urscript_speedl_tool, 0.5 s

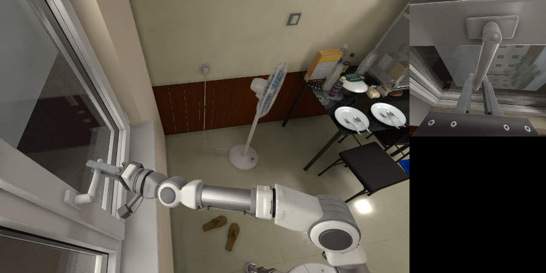R -299 502 249, -94 11 32, -7 -99 13, 18. Camera 1948, 1 82 58, 100 -1 0

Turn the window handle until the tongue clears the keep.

speedl(in_tool([0.001, 0.034, -0.001, -0.13, -0.01, -0.23]), a=5)
rq_move(255)
